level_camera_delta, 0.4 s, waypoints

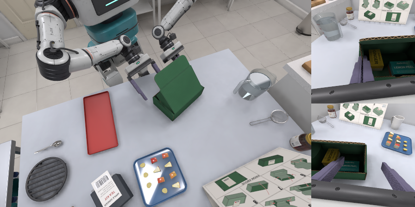R -24 605 394, 55 59 -60, -77 6 -64, 118. L 149 628 509, 59 55 -60, -68 -6 -73, 2. Base. Camera 1496, -3 88 47, 100 4 0

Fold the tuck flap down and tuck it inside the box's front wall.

R480440530511482525500 L501500499500500500498 B500500500
